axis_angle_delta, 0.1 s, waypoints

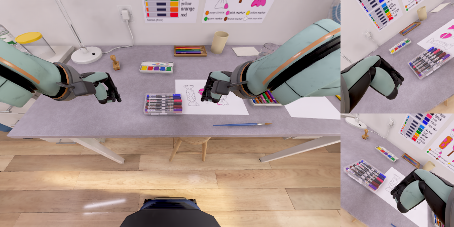R 502 -98 138, 0 26 -97, 100 2 0, 0, tips 18 37 68, 15 40 105, 5 37 63. L 499 150 139, 1 -26 -97, -100 -2 0, 0, tips 18 -37 68, 15 -40 105, 5 -37 62. Base. Head 0 33. Camera 288 0 388, 55 0 -84, 0 -100 0

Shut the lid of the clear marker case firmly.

done
